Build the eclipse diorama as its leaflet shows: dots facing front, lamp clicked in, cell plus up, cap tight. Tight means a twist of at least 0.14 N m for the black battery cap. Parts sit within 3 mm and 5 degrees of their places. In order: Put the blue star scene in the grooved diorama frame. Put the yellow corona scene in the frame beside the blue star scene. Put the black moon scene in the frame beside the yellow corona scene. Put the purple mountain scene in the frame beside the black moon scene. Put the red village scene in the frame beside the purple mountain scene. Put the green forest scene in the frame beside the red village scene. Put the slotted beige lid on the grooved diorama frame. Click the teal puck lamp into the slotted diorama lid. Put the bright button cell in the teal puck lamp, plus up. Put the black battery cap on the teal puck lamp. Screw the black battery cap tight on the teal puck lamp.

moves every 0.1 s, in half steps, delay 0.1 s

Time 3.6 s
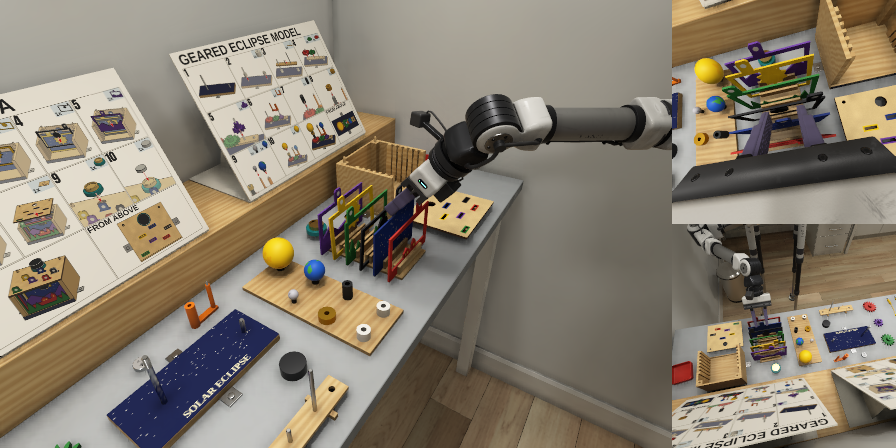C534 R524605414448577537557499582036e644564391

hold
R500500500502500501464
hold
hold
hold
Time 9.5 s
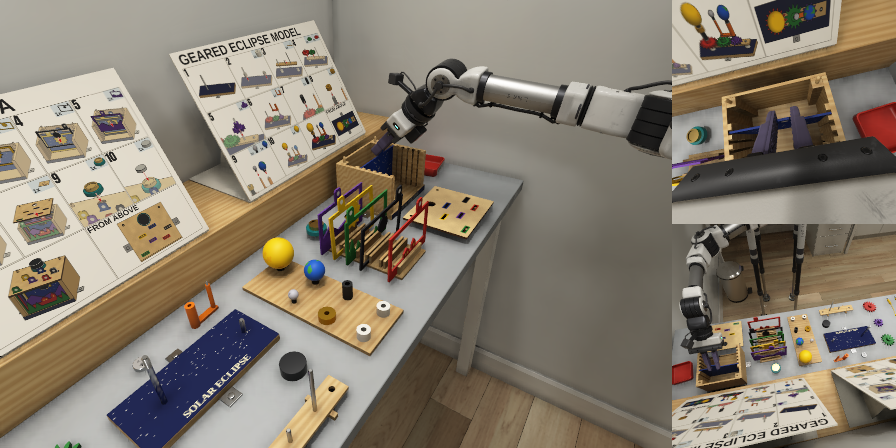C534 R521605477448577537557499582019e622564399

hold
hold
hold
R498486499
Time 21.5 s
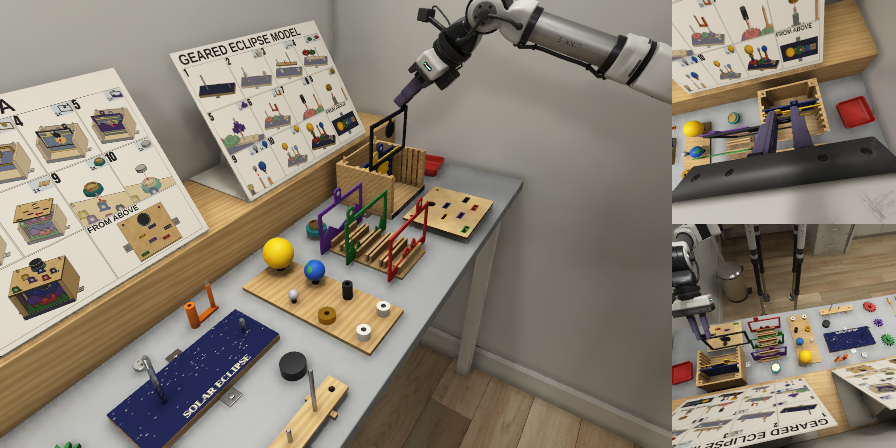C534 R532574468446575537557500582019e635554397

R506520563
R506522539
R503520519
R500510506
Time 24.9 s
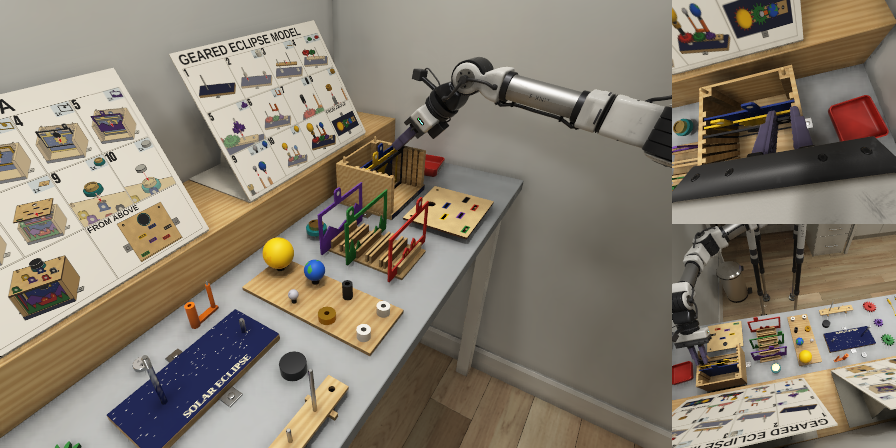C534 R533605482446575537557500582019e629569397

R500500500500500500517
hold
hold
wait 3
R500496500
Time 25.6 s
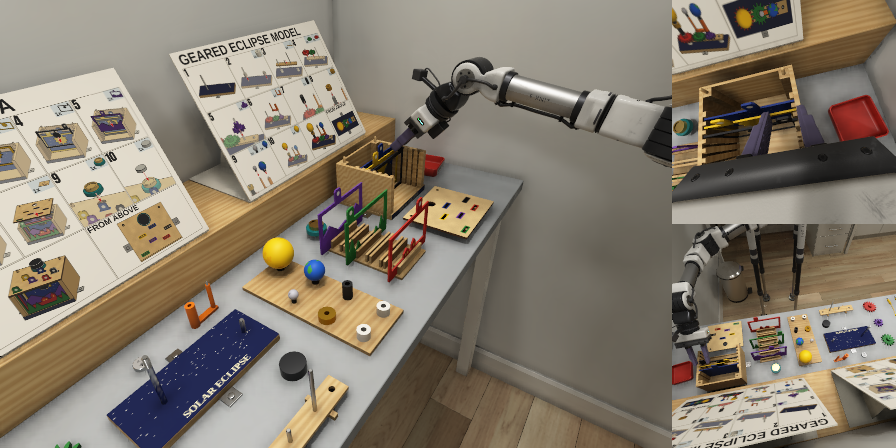C534 R533605482446575537557500582036e629569397

R500480500499500497500
R496460494
R487444479
R475444461
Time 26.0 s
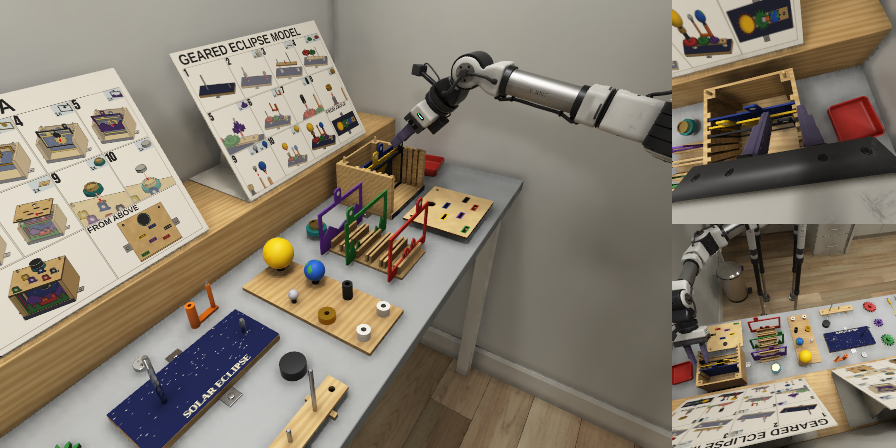C534 R533601481446576537557500582036e628566397

R460452440
R448464422499500502500
R441478413
R441488411
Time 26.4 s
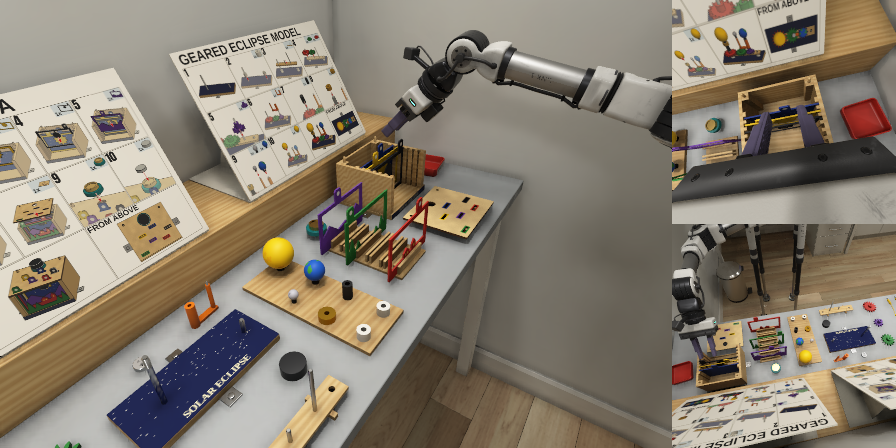C534 R526591471446576537557500582036e630562398

R440496410502500501500
R440504410
R440510410
R441514411
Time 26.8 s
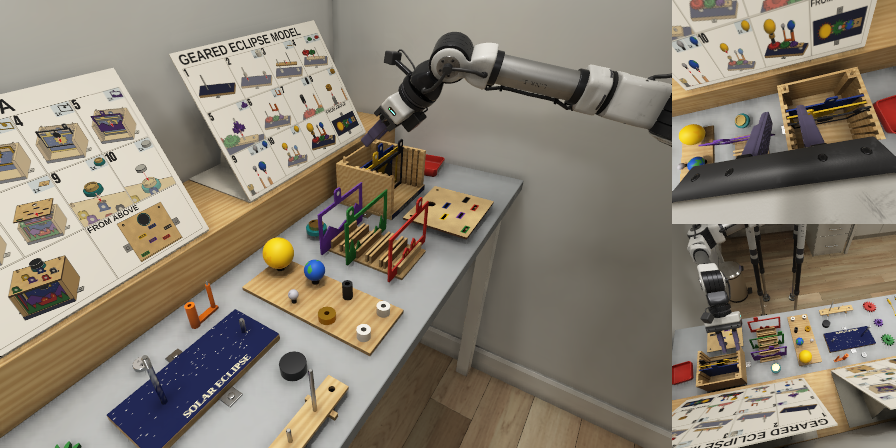C534 R514590453446575538557500582036e628561398

R441520411
R444528414500500500500
R449534425
R458538439
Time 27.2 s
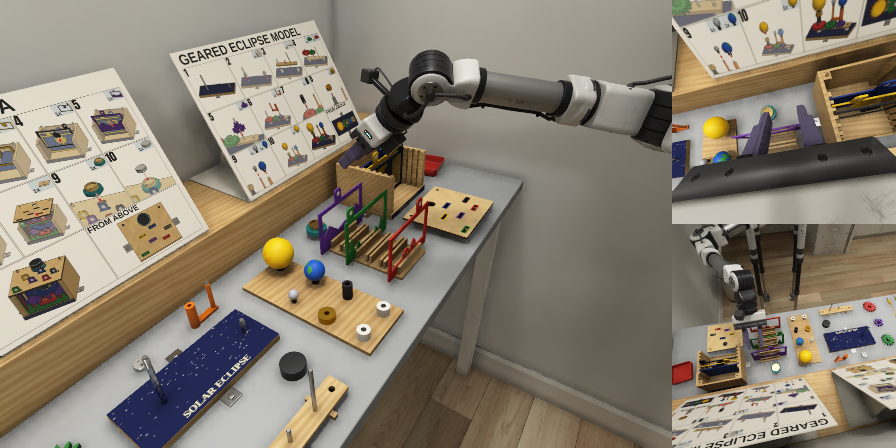C534 R502593435446575538557500582036e622563400

R473540461
R487540479
R498534495
R501526498
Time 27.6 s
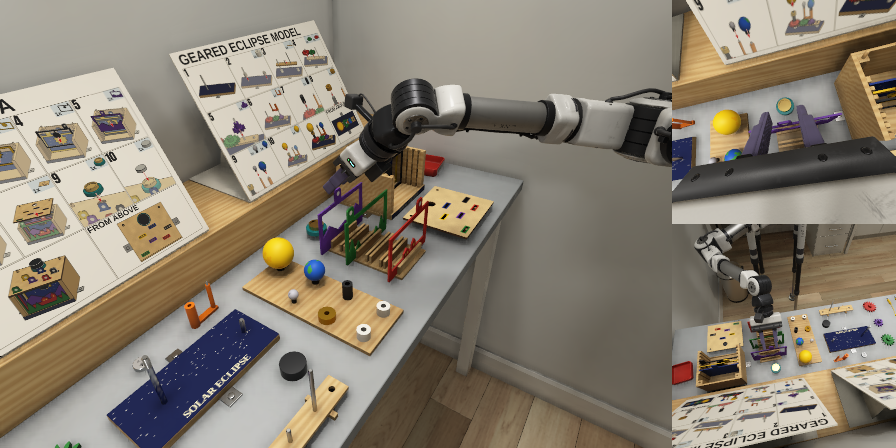C534 R496601426446575539558500582036e617567400

R500514500
R500506500
hold
hold
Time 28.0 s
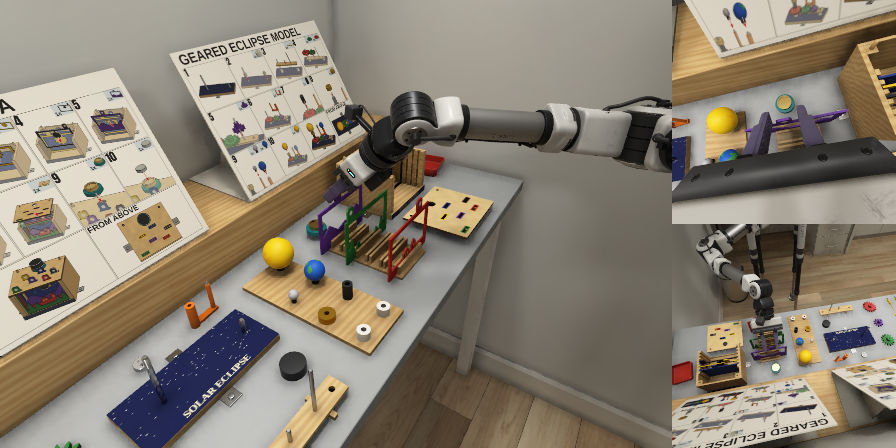C534 R496605426446574538557500582036e617569400

R500498500502500501464
hold
R500500500
hold
hold
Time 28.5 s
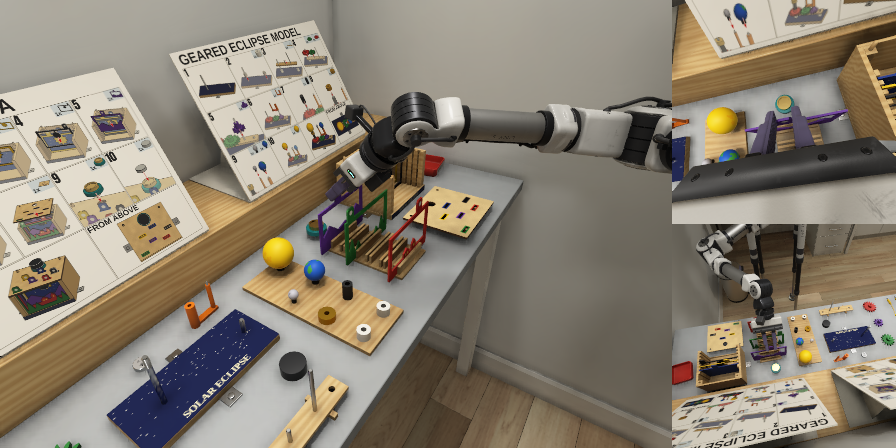C534 R496605426445574539557499582019e618570399

hold
hold
R500488500
R500470500
R500446500
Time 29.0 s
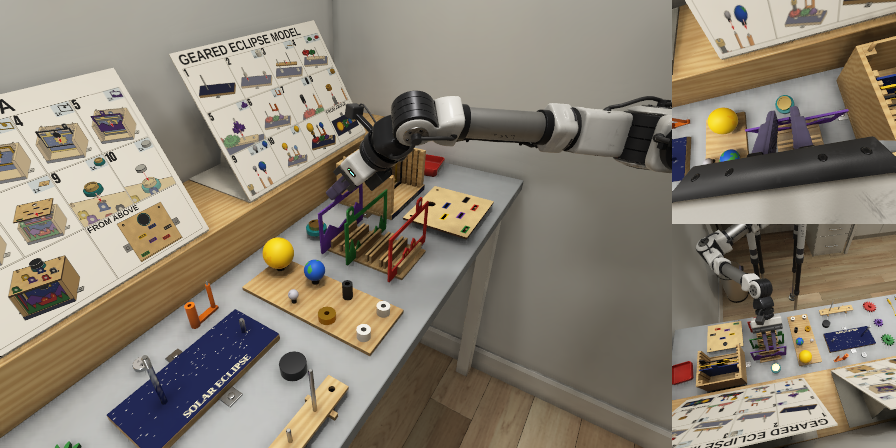C534 R496603426445574539557499582019e618569399

R500430500
R502418505
R508412512498500499500
R521418528
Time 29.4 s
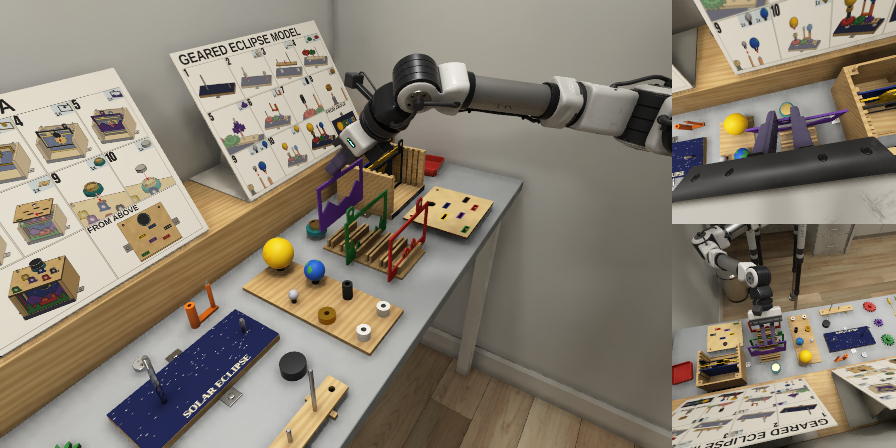C534 R496589427445574539558499582019e617562401

R534434544
R548454563
R558470576
R563484582
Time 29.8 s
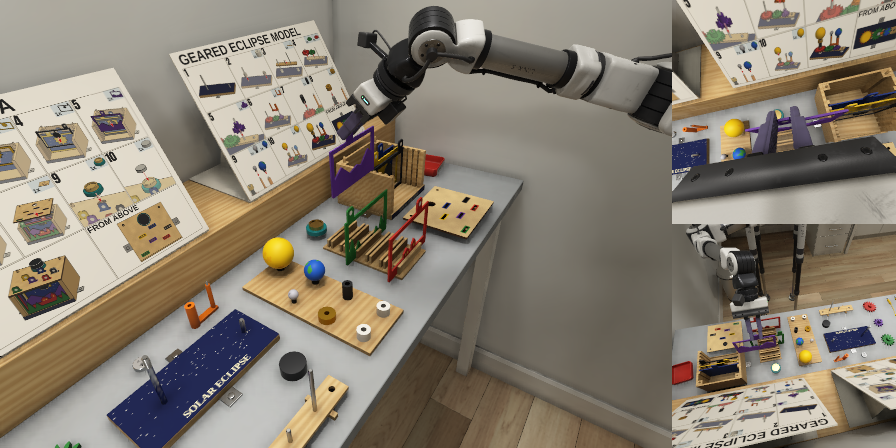C534 R504577437446575538557500582019e621555401

R564494585
R564500585
R563502584
R556506575
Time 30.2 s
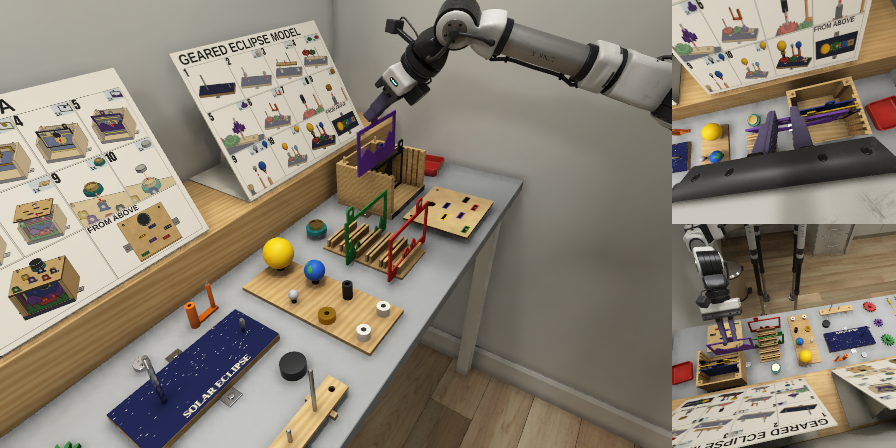C534 R517576453446575538557500582019e628556399

R549510566
R533514546
R521516528
R508514512
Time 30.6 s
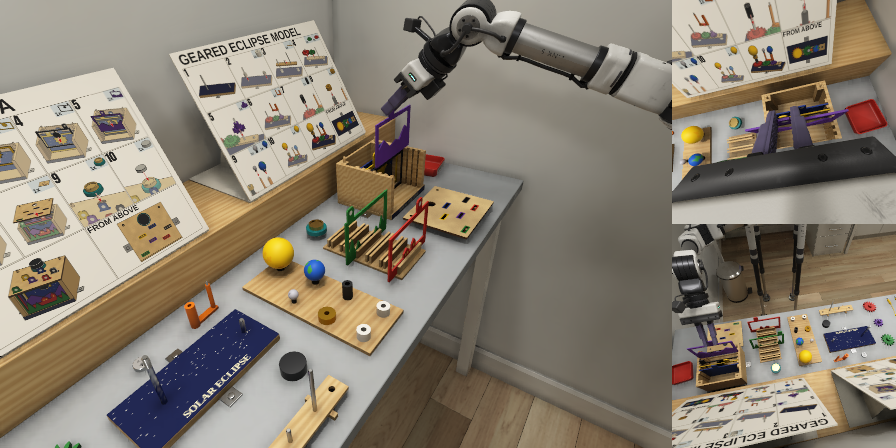C534 R526578465446575538557500582019e631557398

hold
R500502500
hold
hold
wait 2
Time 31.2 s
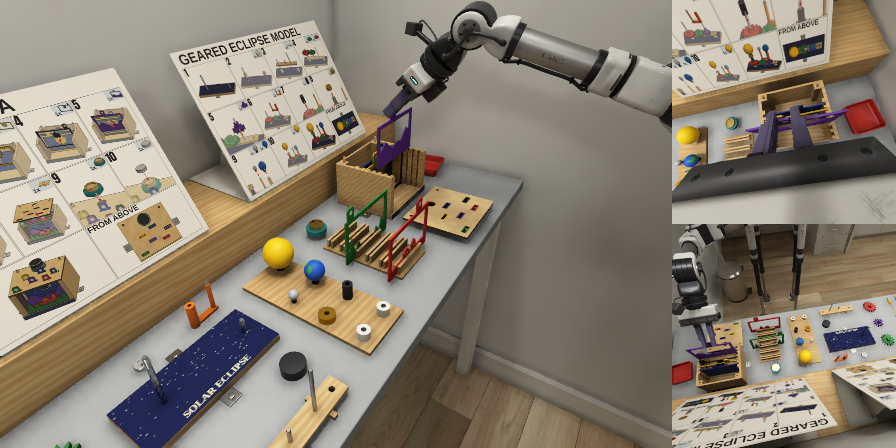C534 R526579466446575538557500582019e632558398

R500508500
R500516500
R500526500501500503500
R500530500
R502544501500500500500
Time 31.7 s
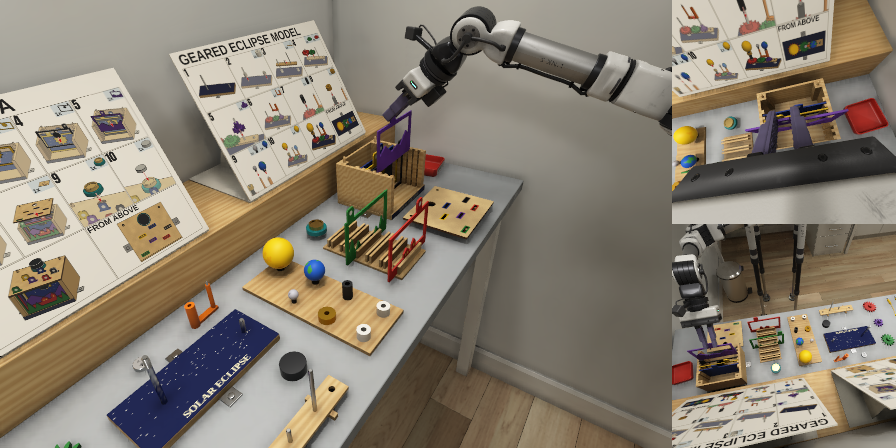C534 R526582466445574539557500582019e632560397

R500554500
R500566500
R500570500
R502562501
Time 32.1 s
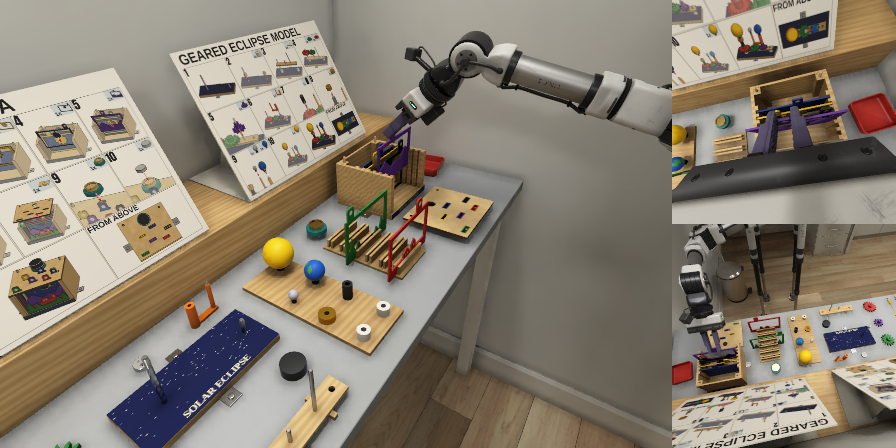C534 R526592466445574538557500582019e633566396

R502550501
R502536501
R502526501
R502512501
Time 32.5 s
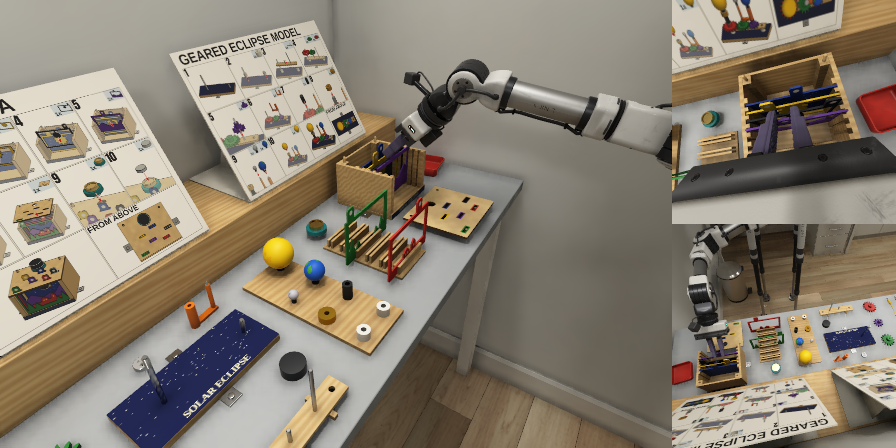C534 R526603466445574539557500582019e633571395

hold
hold
R502502501500500500517
hold
hold
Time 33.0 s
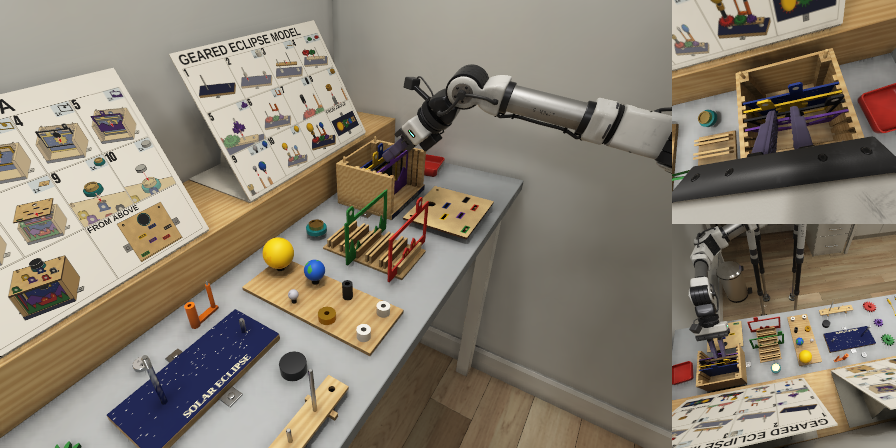C534 R526604466445574539557500582019e633572394

hold
R498496499
R499482497
R499466491
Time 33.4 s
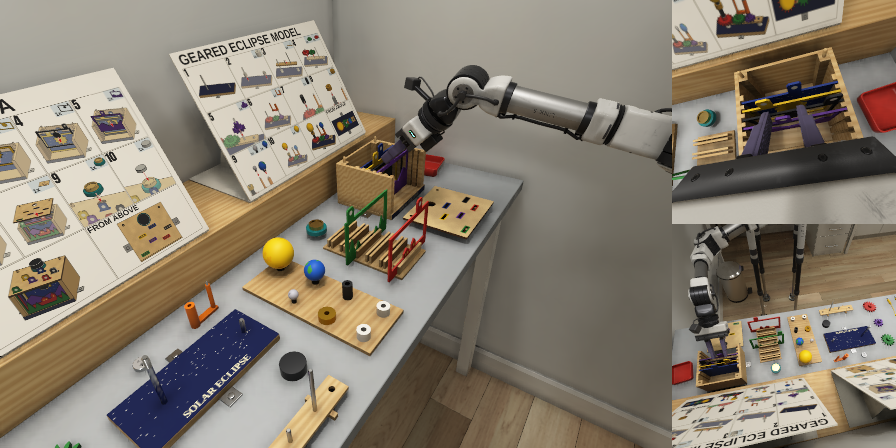C534 R527605466445574539557500582036e633572394

R504462474
R508466449499500497500
R511476420
R513484399497500497500
